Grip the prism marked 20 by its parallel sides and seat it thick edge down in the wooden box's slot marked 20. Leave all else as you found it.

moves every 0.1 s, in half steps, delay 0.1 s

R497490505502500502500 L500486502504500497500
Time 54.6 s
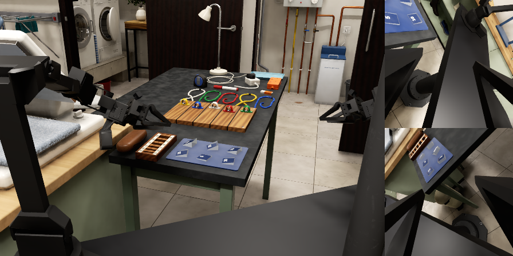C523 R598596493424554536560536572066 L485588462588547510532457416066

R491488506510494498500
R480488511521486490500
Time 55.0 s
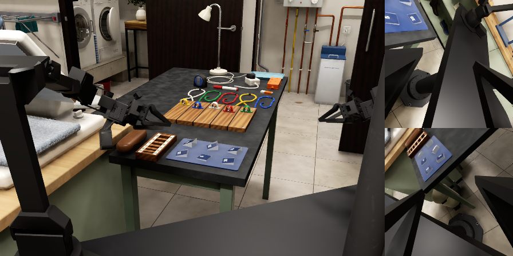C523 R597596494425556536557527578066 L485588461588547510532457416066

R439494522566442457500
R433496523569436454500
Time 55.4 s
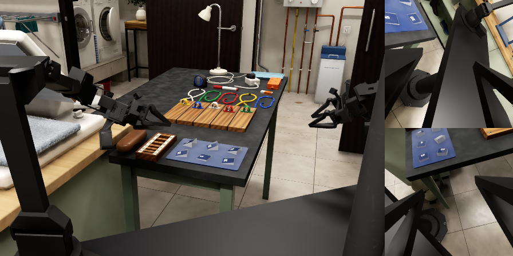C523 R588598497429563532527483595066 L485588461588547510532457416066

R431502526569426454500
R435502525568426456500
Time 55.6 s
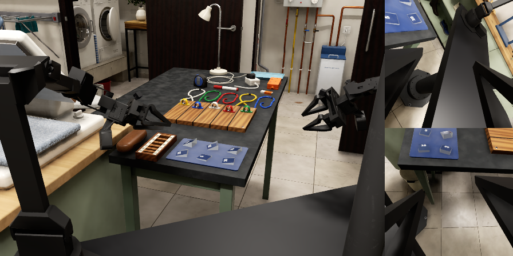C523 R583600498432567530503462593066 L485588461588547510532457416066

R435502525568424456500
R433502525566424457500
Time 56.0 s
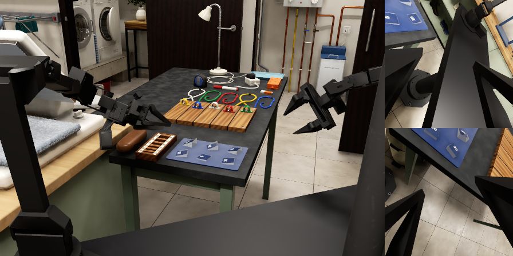C523 R574603502439574528455439565066 L485588461588547510532457416066

R427500524564418459500
R431498524562418459500
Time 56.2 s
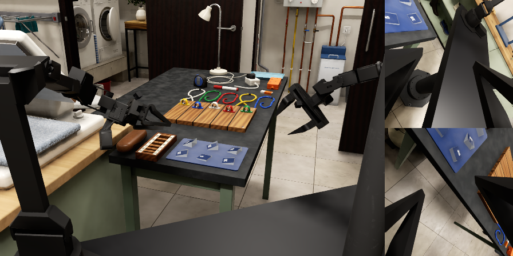C523 R569604504442577527434437541066 L485588461588547510532457416066

R431498524562418459500
R429498522561416462500
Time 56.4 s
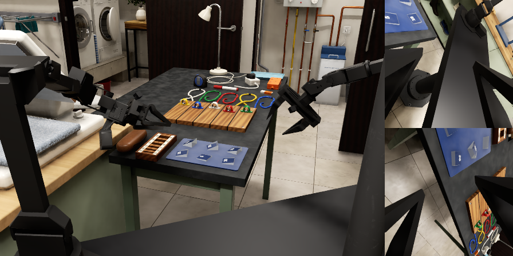C523 R564605506446580527420441513066 L485588461588547510532457416066

R427500524561414462500
R427500524559414462500
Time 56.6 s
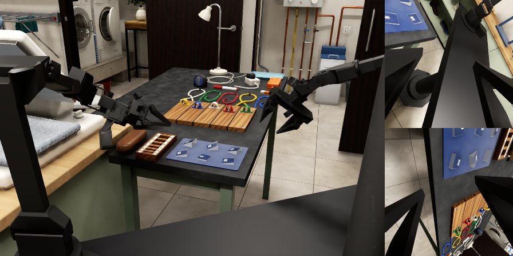C523 R559607508449582527414452484066 L485588461588547510532457416066

R429502526559414462500
R430504528556414460500
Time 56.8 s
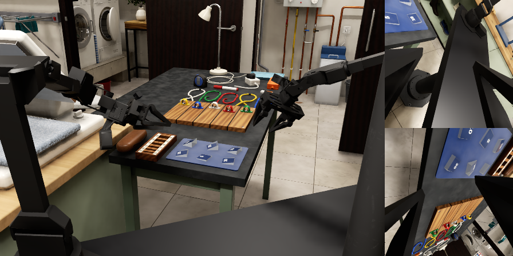C523 R555608510452583528416467456066 L485588461588547510532457416066

R429510526553420465500
R433514523544432472500
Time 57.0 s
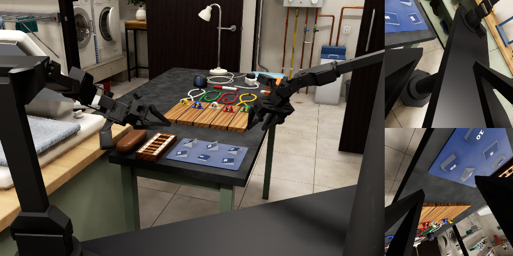C523 R550610512456584530427485434066 L485588461588547510532457416066

R449524521532454483500
R469532519517476491500
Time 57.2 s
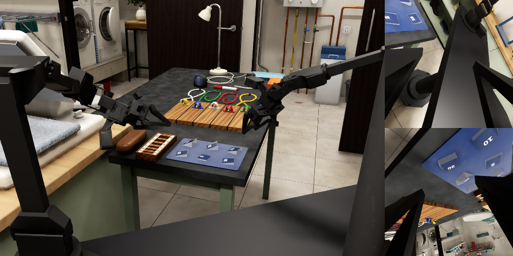C523 R546613513457585531438497422066 L485588461588547510532457416066

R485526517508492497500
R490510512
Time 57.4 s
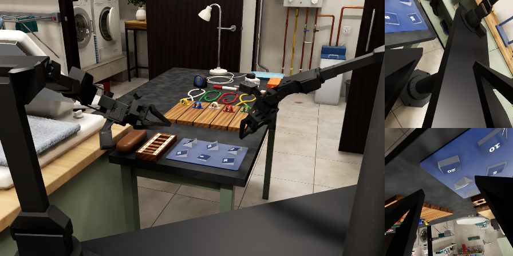C523 R545618514458586531440500420066 L485588461588547510532457416066

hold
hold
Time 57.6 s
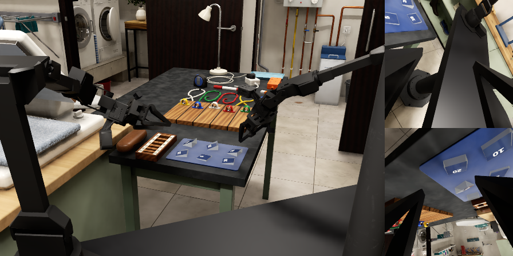C523 R545619514459586531441501420066 L485588461588547510532457416066

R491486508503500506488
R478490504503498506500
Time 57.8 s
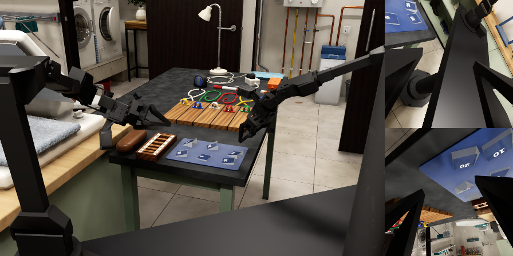C523 R545619514459586531441501420055 L485588461588547510532457416066

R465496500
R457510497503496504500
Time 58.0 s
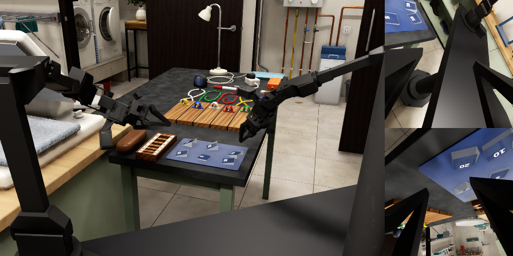C523 R544620515459586531441501419054 L485588461588547510532457416066

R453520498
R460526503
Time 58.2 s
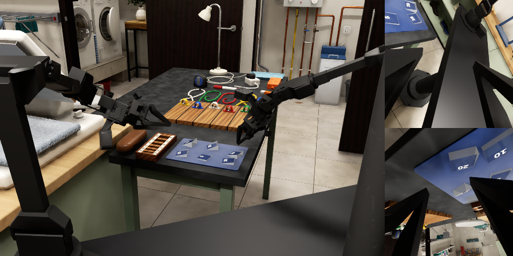C523 R542623514459586531441501419054 L485588461588547510532457416066

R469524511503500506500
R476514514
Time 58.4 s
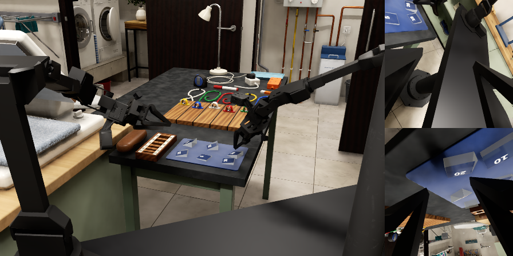C523 R540627515459586531442501419054 L485588461588547510532457416066

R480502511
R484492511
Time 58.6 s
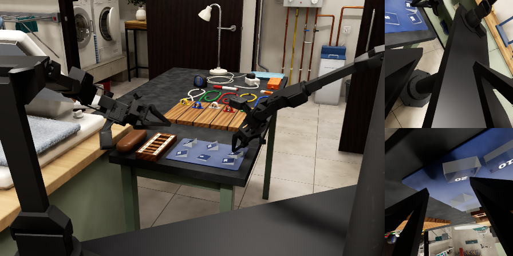C523 R539629515459586531442501419054 L485588461588547510532457416066

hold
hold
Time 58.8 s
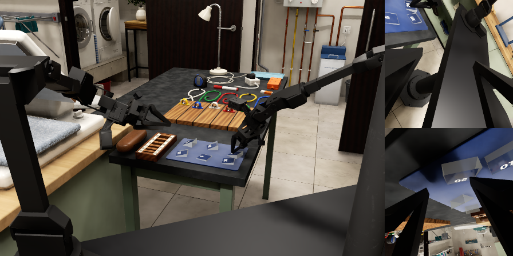C523 R539629515459586531442501419054 L485588461588547510532457416066

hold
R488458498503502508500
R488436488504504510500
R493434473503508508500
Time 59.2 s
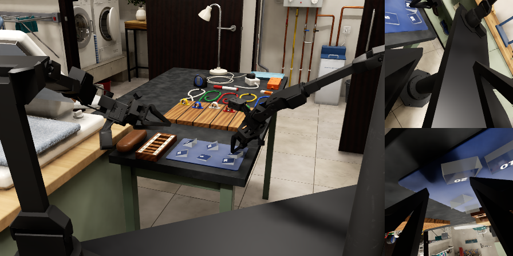C523 R539629515459586531441501419054 L485588461588547510532457416066

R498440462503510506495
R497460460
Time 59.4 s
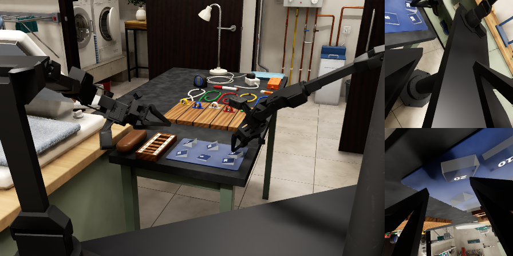C523 R539626514460586532438501421053 L485588461588547510532457416066

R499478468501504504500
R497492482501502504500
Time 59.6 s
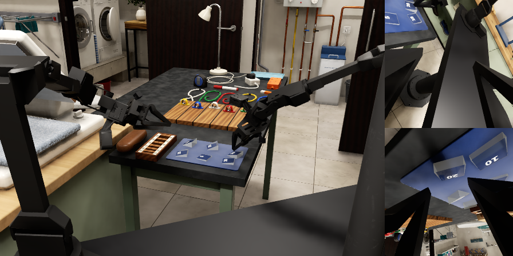C523 R539626510461586533437501423049 L485588461588547510532457416066

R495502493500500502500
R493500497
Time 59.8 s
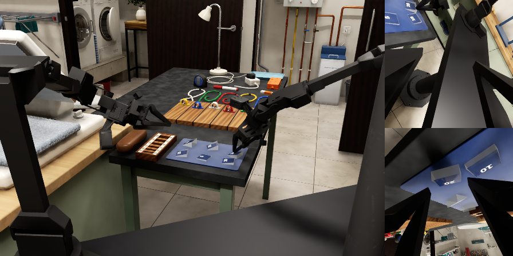C523 R540627509462586533436501423049 L485588461588547510532457416066

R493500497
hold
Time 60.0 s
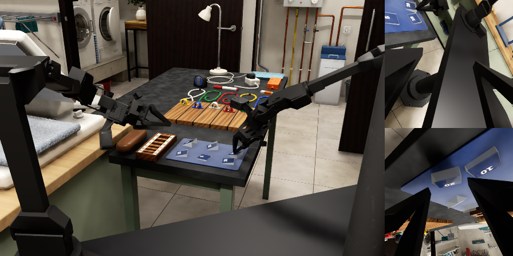C523 R540627509462587533436501423049 L485588461588547510532457416066

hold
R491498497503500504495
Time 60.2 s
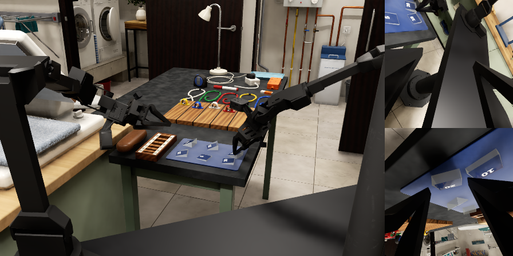C523 R540628509462587533436501423049 L485588461588547510532457416066

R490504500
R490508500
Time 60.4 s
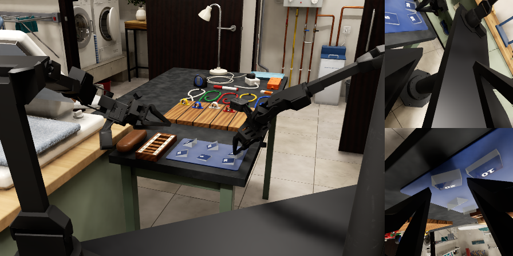C523 R540628509462586533436501423044 L485588461588547510532457416066

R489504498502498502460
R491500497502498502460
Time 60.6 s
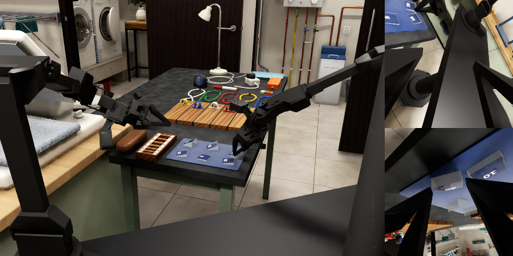C523 R539630510462586534436501424036 L485588461588547510532457416066

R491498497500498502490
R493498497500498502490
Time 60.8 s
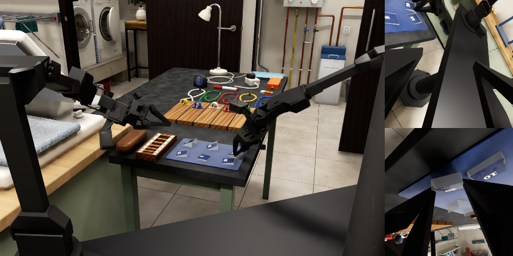C523 R539630510462586534436502423036 L485588461588547510532457416066

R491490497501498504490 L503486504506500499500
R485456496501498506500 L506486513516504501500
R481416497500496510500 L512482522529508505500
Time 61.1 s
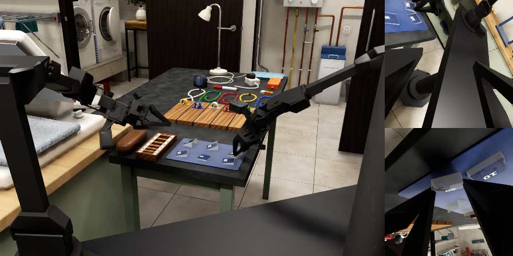C523 R539630510462586534436502423036 L485588462588547510532458415066

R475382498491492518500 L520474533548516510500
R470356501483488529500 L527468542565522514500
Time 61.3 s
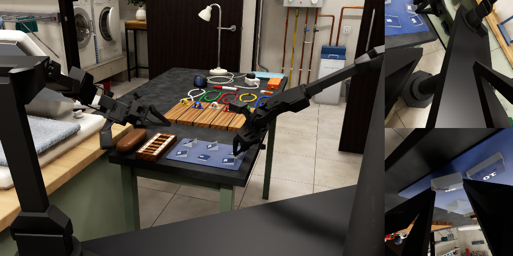C523 R539627509462587532437501422036 L485588463587548512531465412066

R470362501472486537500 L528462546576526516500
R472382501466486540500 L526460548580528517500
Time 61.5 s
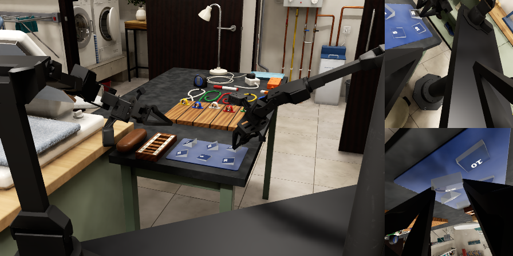C523 R537619507456586525442494419036 L487586466586549514526482405066

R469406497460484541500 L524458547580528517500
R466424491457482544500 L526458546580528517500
